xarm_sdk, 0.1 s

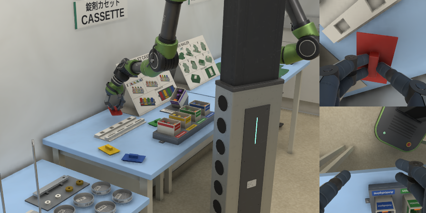R 222 -229 153, 0 1 -100, -49 87 1, 68, tips 0 -43 145, 12 42 147, -12 42 147. L 563 298 74, 25 -10 -96, 16 98 -6, 9, tips 0 13 145, 12 -13 147, -12 -13 147. Base. Camera -1414 1069 860, 83 -43 -35, -46 -89 0
right.set_servo_cartesian([222.2, -229.2, 153.4, 179.5, 0.1, -150.7])
right.set_gripper_position(456)
right.move_thumb(0.0, -42.8, 145.3)
right.move_index(11.5, 42.0, 146.7)
right.move_middle(-11.5, 41.9, 146.7)
left.set_servo_cartesian([562.8, 298.5, 73.8, -176.4, 15.1, 171.5])
left.set_gripper_position(61)
left.move_thumb(0.0, 13.4, 144.8)
left.move_index(11.5, -12.5, 146.9)
left.move_middle(-11.5, -13.1, 146.6)
base.move(0.0, 0.0, 0.0)

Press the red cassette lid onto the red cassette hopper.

right.set_servo_cartesian([222.3, -229.0, 153.4, 179.5, 0.2, -150.7])
right.set_gripper_position(459)
right.move_thumb(0.0, -42.7, 145.3)
right.move_index(11.5, 42.2, 146.7)
right.move_middle(-11.5, 42.2, 146.7)
left.set_servo_cartesian([533.5, 284.8, 86.3, -173.9, 18.3, 193.2])
left.set_gripper_position(0)
left.move_thumb(0.0, 3.4, 140.6)
left.move_index(11.5, -3.6, 143.7)
left.move_middle(-11.5, -5.5, 142.9)
base.move(0.0, 0.1, 0.0)
